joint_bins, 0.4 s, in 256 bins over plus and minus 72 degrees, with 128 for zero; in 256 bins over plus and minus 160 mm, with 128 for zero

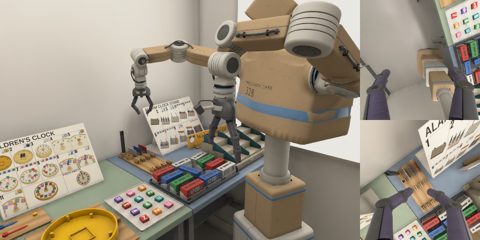R joints 113 45 -130 56 -85 14 -69, 417 -572 278, -6 -22 -97, -97 26 0, 29, tips 0 -23 146, 0 23 146. L joints 118 23 -101 105 -84 25 -99, 368 179 338, 0 0 -100, 0 -100 0, 126, tips 0 75 146, 0 -74 147. Torso joints 667. Base. Camera 738 790 636, -35 -89 -29, -93 37 -3

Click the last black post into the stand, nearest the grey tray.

128 128 128 128 128 128 128 59 128 128 128 128 128 128 128 128 128 128 128 128 128 255 128 128 128 128 128 128 128 129 109 145
